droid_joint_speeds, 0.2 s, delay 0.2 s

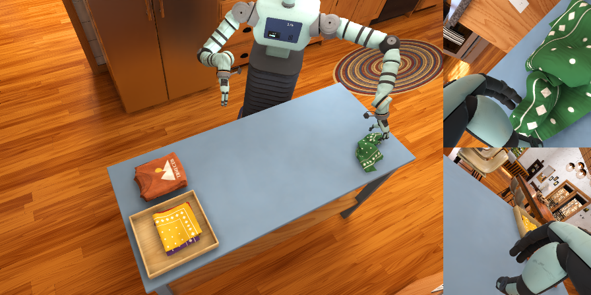R joints 36 38 -15 116 57 -96 58, 545 -202 1012, 26 5 -97, 95 17 26, 31, tips 12 17 104, 18 61 105, 3 62 105. L joints 59 90 -82 83 86 -62 91, 448 589 894, -17 -9 -98, -58 -80 17, 53, tips 12 -7 105, 18 -72 105, 3 -72 105. Torso joints 280. Base. Camera 1550 0 2098, -56 -11 -82, -24 97 3

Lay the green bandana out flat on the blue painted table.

[0.00, 0.00, 0.00, 0.00, 0.00, 0.00, 0.00, 0.61, 0.000, 0.000, 0.000, 0.000, 0.000, 0.000, 0.000, 0.000, 0.000, -0.11, 0.00, -0.02, 0.14, -0.46, 0.13, 0.39, 0.34, 0.000, 0.000, 0.000, 0.000, 0.000, 0.000, 0.000, 0.000, 0.000, 0.000, 0.000, 0.000, 0.00]
